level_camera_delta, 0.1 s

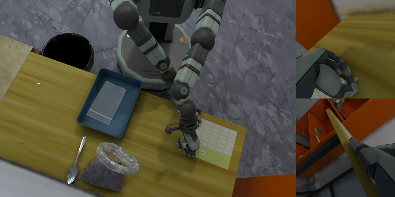R 245 1060 311, 22 90 -36, 48 -43 -77, 25, tips 46 87 62, 22 120 81, 4 129 85, -15 121 82. L 210 1008 138, -28 92 -28, -73 -1 69, 10, tips 14 -23 90, 15 -56 92, 5 -36 63, -8 -34 55. Camera 1715, 6 94 33, 100 -7 0

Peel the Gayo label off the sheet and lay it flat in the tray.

R500500500500500500499t500500500i500501500m500500500r500500500 L499505502501500501501t500500500i500501500m500500500r500500500
